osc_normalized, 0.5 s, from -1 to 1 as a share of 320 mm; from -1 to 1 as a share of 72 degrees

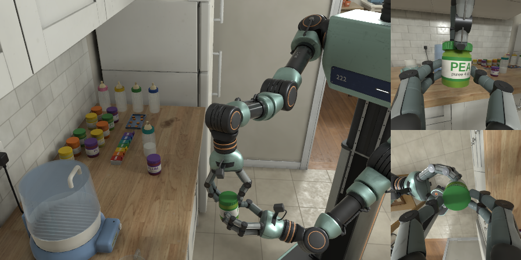R 661 -60 1118, -1 13 -99, 59 -80 -11, 44, tips 0 -31 145, 12 32 146, -12 30 146. L 660 -49 1068, 55 -81 21, -82 -57 -5, 47, tips 0 33 145, 12 -31 147, -12 -31 146. Camera 1188 428 1753, -55 -66 -51, -77 64 0

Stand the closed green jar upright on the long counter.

[0.005, 0.002, 0.000, -0.005, 0.087, -0.637, 0.53, 0.000, 0.000, 0.000, 0.000, 0.000, 0.000, 0.000, 0.000, 0.000, 0.000, 0.000, 0.000, 0.000, 0.000, 0.000, 0.50, 0.000, 0.000, 0.000, 0.000, 0.002, -0.005, 0.000, 0.000, 0.000]
